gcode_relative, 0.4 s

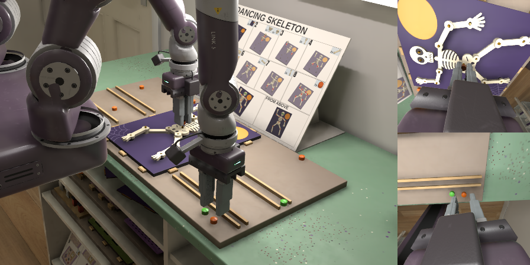R 271 -323 60, 0 0 -100, 14 -99 0, 30. L 428 3 63, -1 0 -100, -100 0 1, 13. Base. Camera -231 -925 610, 54 71 -46, 80 -60 2

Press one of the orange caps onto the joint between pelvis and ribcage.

T2 G91 G1 X-0.2 Y-0.9 Z-3.8 A0.0 B0.0 C0.0 S0.0
